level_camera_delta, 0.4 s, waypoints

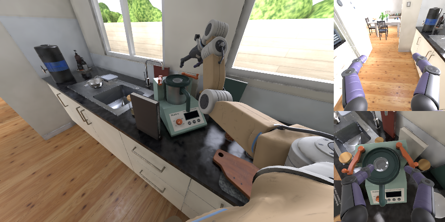R 128 183 676, -25 71 66, 96 8 27, 71, tips 0 -45 146, 0 43 147. L -691 190 86, -85 26 47, 48 0 88, 110, tips 0 63 146, 0 -63 147. Base. Head -31 37. Camera 569, 0 61 79, 100 0 0

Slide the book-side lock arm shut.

R561517557490527527501t500500500i500500500 L501500500500500500499t500501500i500500500 B500500500
